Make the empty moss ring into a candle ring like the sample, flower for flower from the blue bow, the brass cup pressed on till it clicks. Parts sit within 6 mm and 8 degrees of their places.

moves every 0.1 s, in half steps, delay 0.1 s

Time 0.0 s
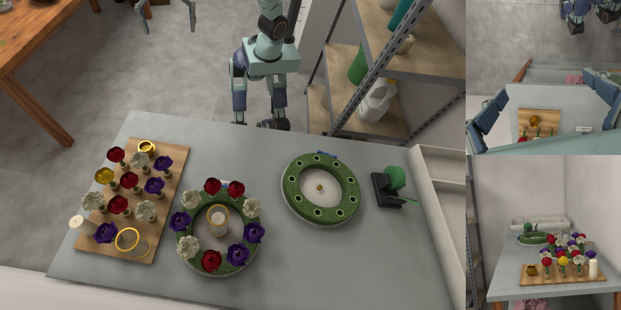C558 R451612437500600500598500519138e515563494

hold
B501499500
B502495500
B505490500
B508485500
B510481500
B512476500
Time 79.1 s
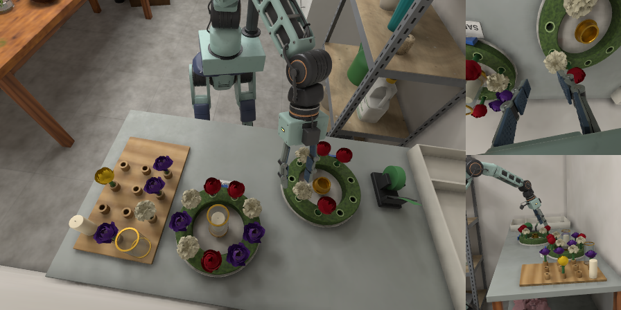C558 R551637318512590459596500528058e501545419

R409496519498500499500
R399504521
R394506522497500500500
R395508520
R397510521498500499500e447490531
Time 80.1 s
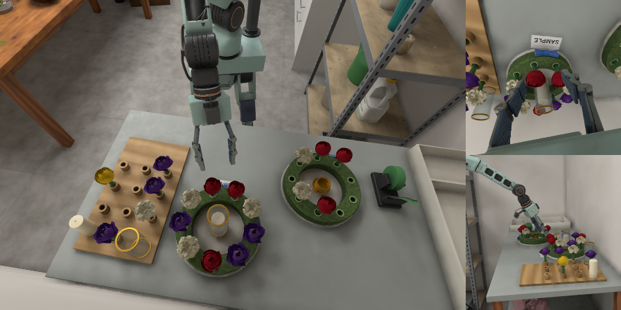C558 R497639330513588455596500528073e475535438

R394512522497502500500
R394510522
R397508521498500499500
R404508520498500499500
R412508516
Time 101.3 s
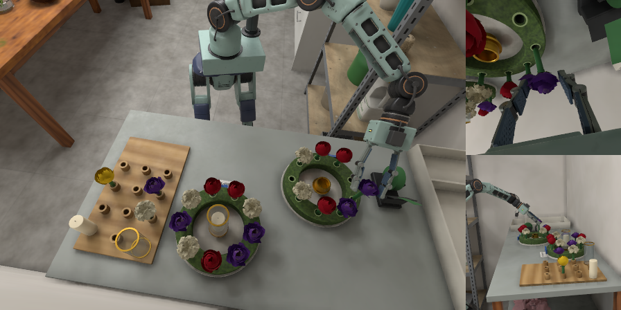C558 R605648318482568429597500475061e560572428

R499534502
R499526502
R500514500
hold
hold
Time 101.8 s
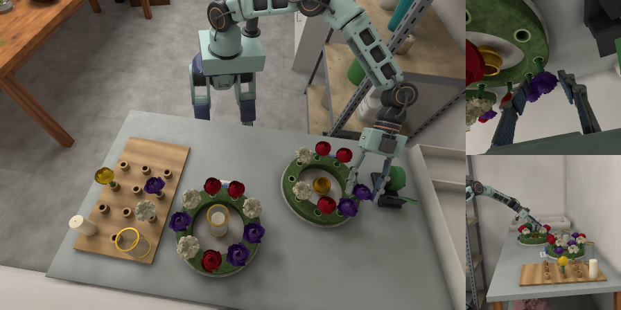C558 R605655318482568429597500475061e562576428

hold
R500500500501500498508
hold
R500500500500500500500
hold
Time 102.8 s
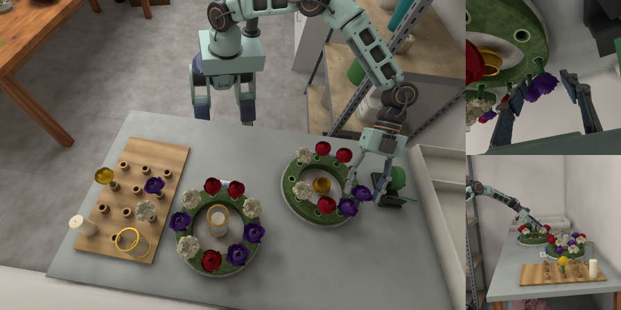C558 R605655318482568429597500475069e562576427

R497454500
R487442499
R477448496
R464452493
R450460494
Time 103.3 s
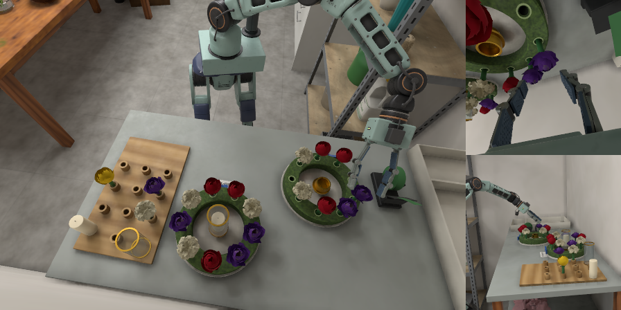C558 R602642317482568429597500475069e559569429

R434466490503502500500
R417472489503502500480
R401480486503502500500
R394486485503502500500
R388492482503502500500
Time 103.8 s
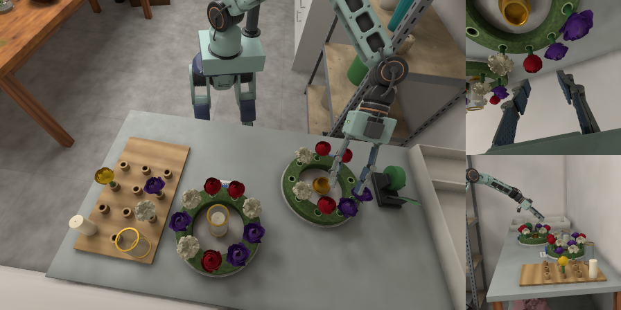C558 R584635315482569430597500475056e548556430

R391498485504502498500
R390498486
R388498485503502500500e444470491
R391498485506502500500e444476488
R390498484506504500500e445480490
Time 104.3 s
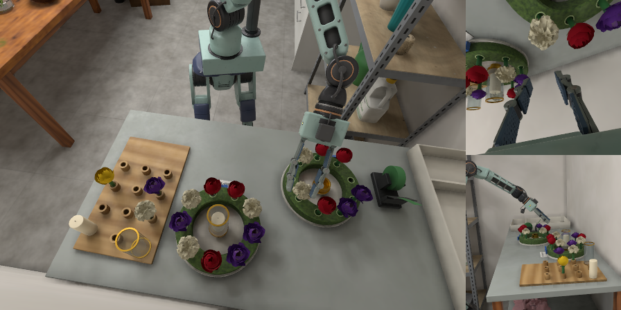C558 R550634310482571433596500473049e534546430

R391498485
R391498485503502500500
R387498484504502498500
R393498483504502498500
R391498485504502498500
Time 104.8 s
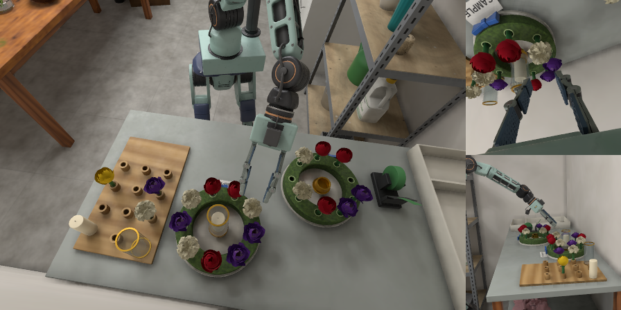C558 R520633306481574435596500471049e519541428

R390498484504502498500
R387496484504502498500
R390498484504502498500
R388498485503502500500
R393500486503502500500
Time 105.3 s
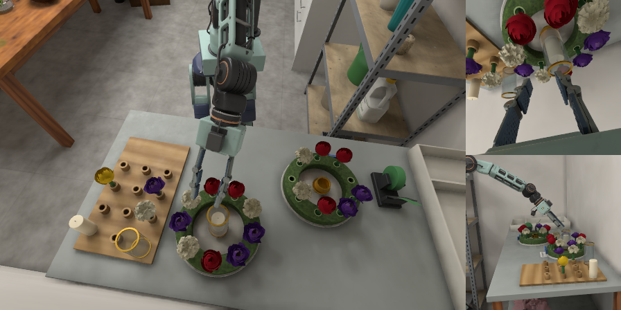C558 R490633302481577439595499469049e503541424

R393498483504502498500
R390498484504502498500
R388498485504502498500
R393498486503502500500
R390498484503502500500
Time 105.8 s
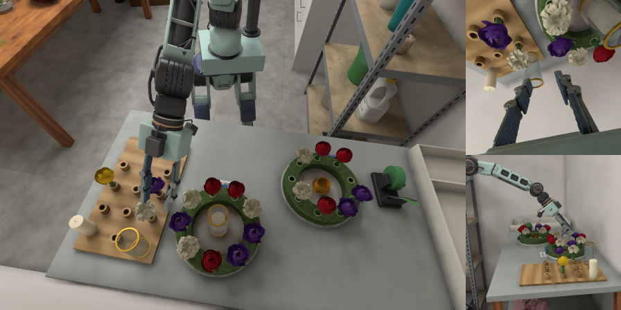C558 R460632298481579442595500468049e485544420

R388500482503502500500
R391500485501502498500
R394502485501502498500
R400506487503502500500e438548483
R406512487e443550483
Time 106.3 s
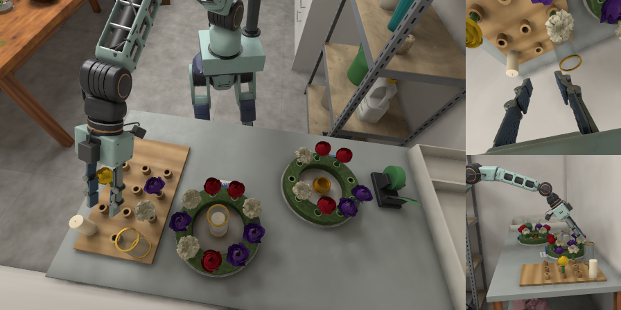C558 R431632293480581445594500466049e468554415

R413520488
R425528488500500500500
R443536490
R456542493500502500500
R476540497
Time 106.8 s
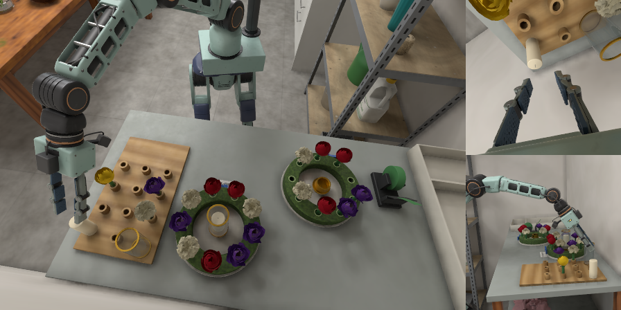C558 R410640290481582446594500466049e455568410

R489534498
R497518500
R500506500
hold
R500500500
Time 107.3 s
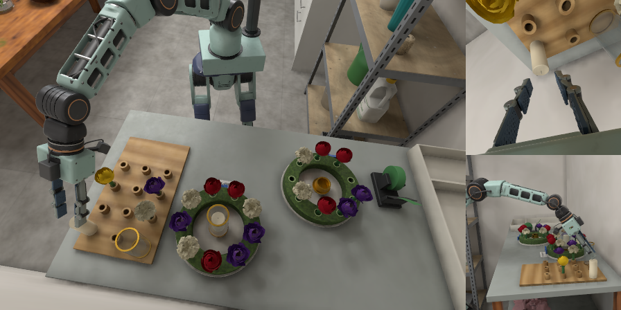C558 R408645290480582446594500465049e454572408

R498502499
R497516495
R498534490
R498546490
R497548495500498500500
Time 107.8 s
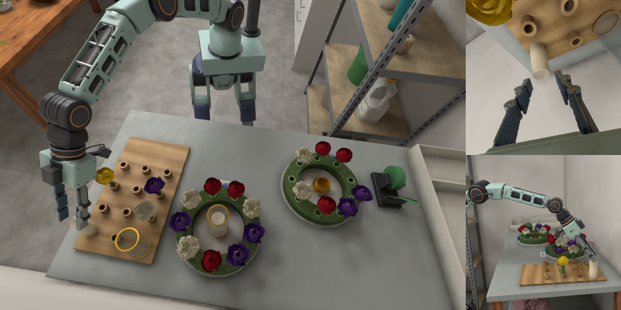C558 R407650289480582446594500465049e453575407

R498538499
R500524500
R500510500
hold
hold
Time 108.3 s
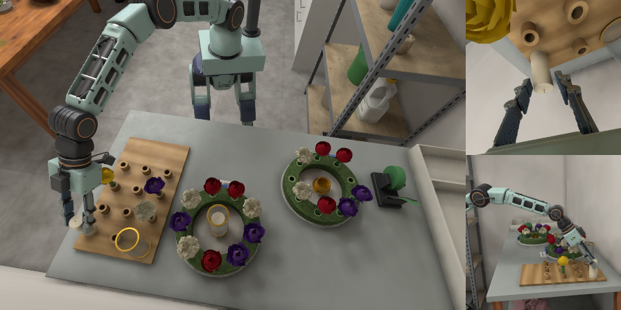C558 R407658288480582446594500466049e452579406

R500500500501500498485
hold
hold
hold
hold
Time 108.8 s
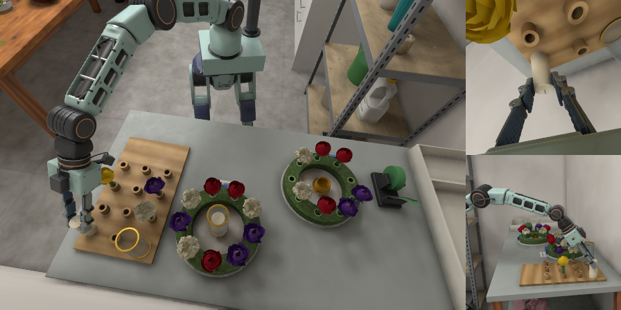C558 R407658288481582446594499466035e452580405

hold
R500482500
R500466500
R500472500
hold
hold
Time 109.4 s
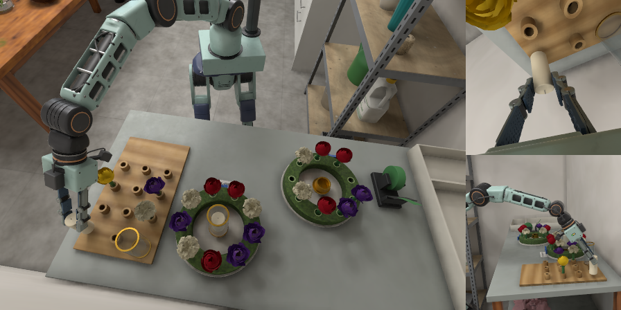C558 R407653288481582446594499466035e452578406

hold
R502474501
R504450501
R511434502
R517434504500496500500
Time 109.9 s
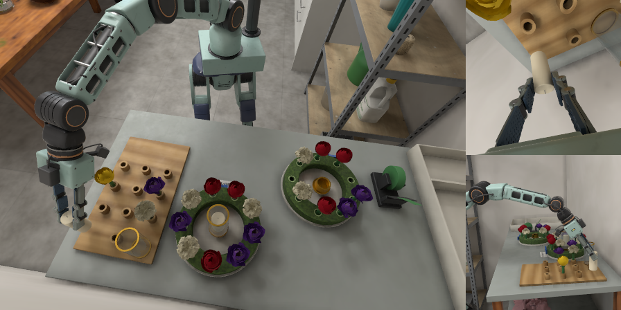C558 R408646289481582446594499466035e453576406

R524436505
R532442509500496500500
R542452510502494501500
R547456509500494500500
R553466512500494500500
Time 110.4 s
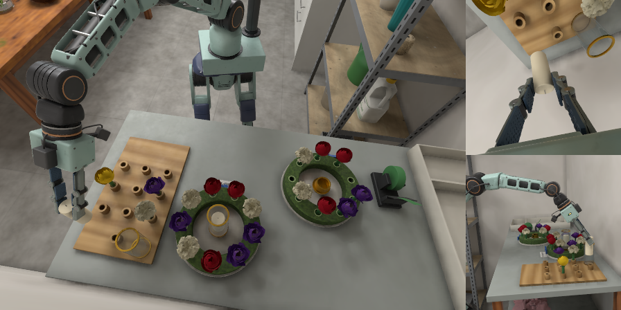C558 R415632290483582446595500469035e457566410

R562472514500494500500
R572476518500492500500
R581482520500490500500
R592490522500490500500
R599494523501490498500e530460529
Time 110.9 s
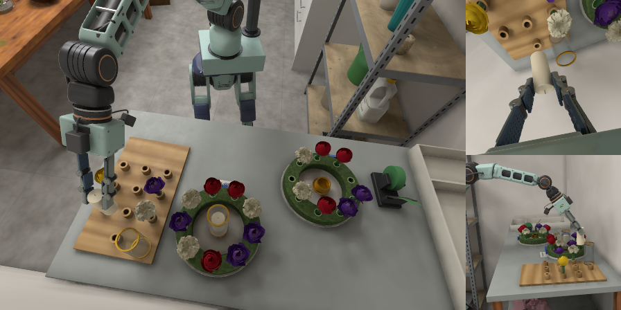C558 R435624295486582444597500477035e464553417

R604496524501488498500e529464528
R605498525501488498500e533466526
R607498527500486500500
R602498525500486500500
R602498525501488498500
